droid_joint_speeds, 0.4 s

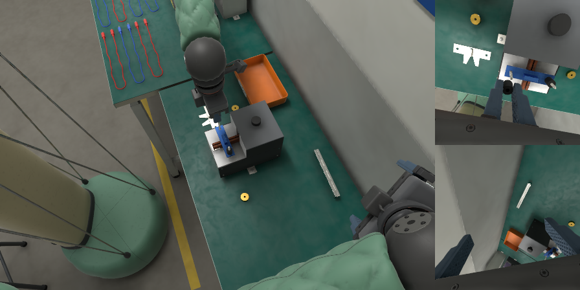R joints 38 29 -18 88 66 -91 66, 898 -269 329, 22 56 -80, -61 -56 -56, 110. L joints 72 33 -102 112 -113 76 -81, 622 33 162, 0 0 -100, 27 -96 0, 15. Torso joints 917. Base. Camera 666 -416 836, -6 47 -88, 99 -6 -10

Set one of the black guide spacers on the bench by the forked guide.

[0.00, 0.00, 0.00, 0.00, 0.00, 0.00, 0.00, 0.00, -0.15, 0.18, -0.12, 0.15, -0.25, -0.11, 0.06, 1.00, 0.000, 0.000, 0.000, 0.000]
